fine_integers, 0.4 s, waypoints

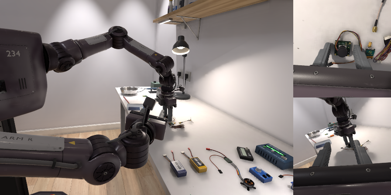R 517 244 912, -23 97 4, 97 23 -11, 46. L 460 552 767, 5 8 -100, 74 -67 -2, 46. Camera 728 -224 1114, -44 85 -29, 88 47 4
51722,24431,91159,-10714,-12073,-9677,4632,46026,55210,76662,-28208,-12464,-1279,4635

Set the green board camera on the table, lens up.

51668,24434,91093,-10789,-12065,-9628,4632,45114,54764,82662,-28240,-12327,-1295,4635
